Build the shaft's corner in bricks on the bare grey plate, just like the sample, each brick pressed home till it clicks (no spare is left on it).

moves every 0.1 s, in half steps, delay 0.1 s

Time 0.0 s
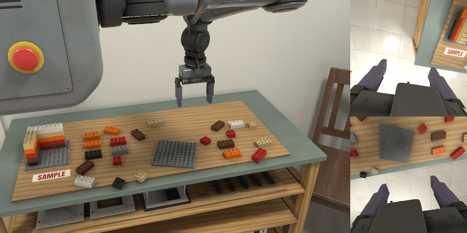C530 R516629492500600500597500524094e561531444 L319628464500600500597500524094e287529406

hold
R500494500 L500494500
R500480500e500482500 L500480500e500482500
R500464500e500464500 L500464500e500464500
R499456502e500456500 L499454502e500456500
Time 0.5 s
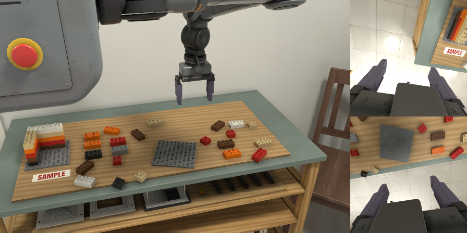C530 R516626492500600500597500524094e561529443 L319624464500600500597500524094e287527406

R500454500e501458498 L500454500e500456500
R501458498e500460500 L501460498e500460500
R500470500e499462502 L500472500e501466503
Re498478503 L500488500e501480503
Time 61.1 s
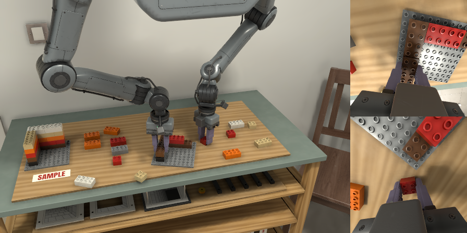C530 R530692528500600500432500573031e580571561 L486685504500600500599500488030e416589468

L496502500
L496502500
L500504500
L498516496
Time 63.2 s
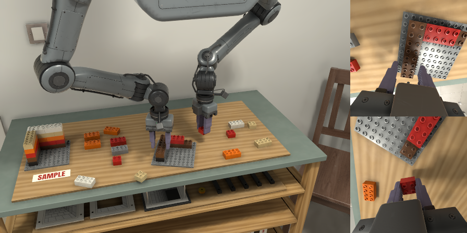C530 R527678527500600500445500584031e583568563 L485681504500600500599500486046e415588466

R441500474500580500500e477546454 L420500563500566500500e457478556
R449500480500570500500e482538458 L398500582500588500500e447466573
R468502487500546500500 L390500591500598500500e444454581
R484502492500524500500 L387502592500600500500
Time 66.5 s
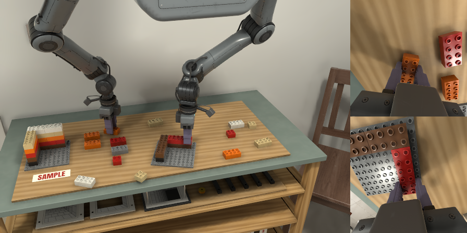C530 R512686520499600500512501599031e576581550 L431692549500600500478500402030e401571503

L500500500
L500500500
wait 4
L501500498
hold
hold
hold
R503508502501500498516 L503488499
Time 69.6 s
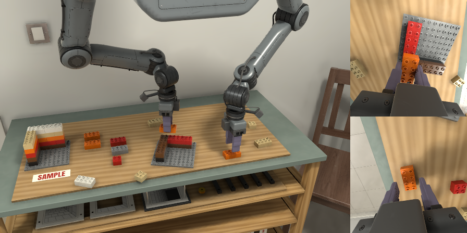C530 R554683505500600500473500596047e606570551 L492672522500600500487500401030e421584501

hold
R499514502e504506490 L499518502
R499526502e506512480 L498536503
R500530500e499514483 L499536502
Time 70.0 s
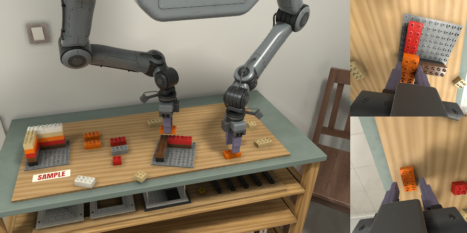C530 R554685506500600500473500596047e606571550 L492675523500600499488499401030e421584501

R500530500 L500526500
R499524502 L498514499
R500516500500500500460
R498508499500500500460 L501500498
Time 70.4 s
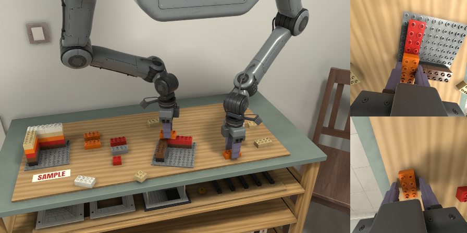C530 R554691506500600500473500596047e605574547 L492680523500600500487500401030e422585501

R498502499500500500460 L504500498
R500500500 L503500502
R502500501500500500460 L500500504
L496500502
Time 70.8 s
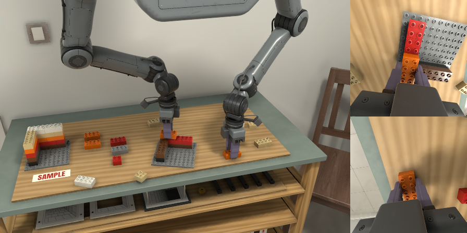C530 R554692505500600500473500596031e604574547 L493680523500600500487500401030e422585501

L494504498
L493514496
L493526496
L493526496
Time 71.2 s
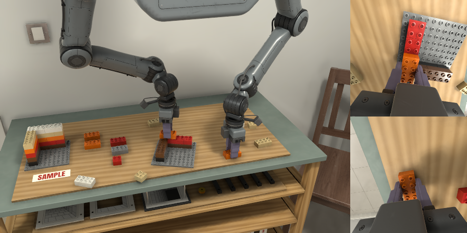C530 R554692506500600500473500596031e604574547 L492681523501600500487500401031e422584501

L492520495
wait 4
L497510498501500503516
L498502499
L500500500
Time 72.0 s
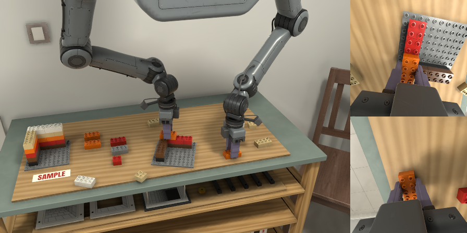C530 R554692506500600500473500596031e604574547 L492681523501600500487500401030e422585501

R500498500
R500486500 L501500498
R498466499 L501498498
R494436501 L500486500
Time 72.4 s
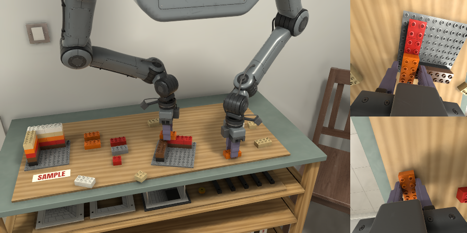C530 R554690506500600500473500596031e605574547 L492681523500600500487500401046e422585501

R484414506500504500500 L499474502
R449428517500514500500e506494502 L500474500
R411456529500522500500e470528491 L494482498500498500500
R377482541500530500500e437556476 L470492502499494502500
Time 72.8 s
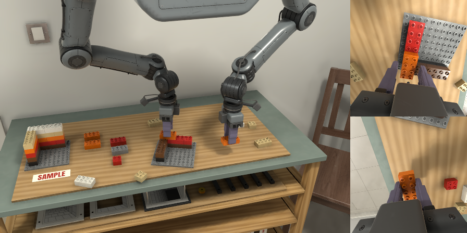C530 R546674508500600500480500598031e607572548 L493676523500600500487500401046e421585500

R364496546500534500500e409566471 L445498505499488502500
R366500543500534500500e398558473 L408500510500480500500
R382500537500530500500 L378500513500474500500
R420500525500520500500 L364500513500472500500
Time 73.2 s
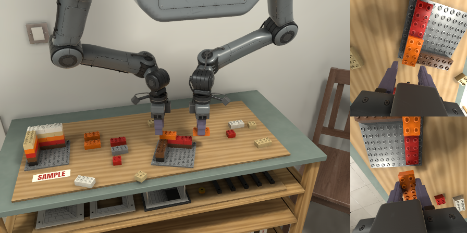C530 R521673517500600500502500600031e592582543 L480676524500600500497500400046e412582498

R463500514500510500500 L364504516501472498500e415450463
R487500506500504500500 L377518514501474498500e434456470
L393532512500476500500
L430536505500484500500
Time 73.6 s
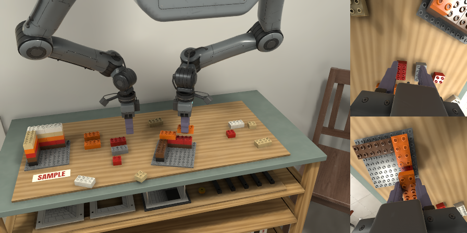C530 R509672521500600500512500599031e582586541 L448678528500600500520500402046e392571488

L467530503500492500500
L490516501
L497504501
hold
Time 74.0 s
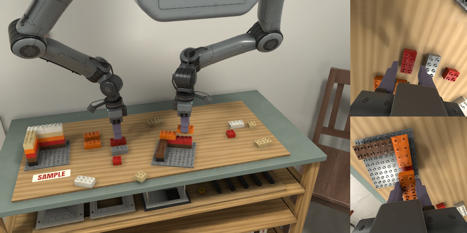C530 R509673521500600500512500599031e582586541 L441683528500600500526500403046e392571487

hold
R498502499 L500514500
R497506498 L501526503
R497518498 L502530501
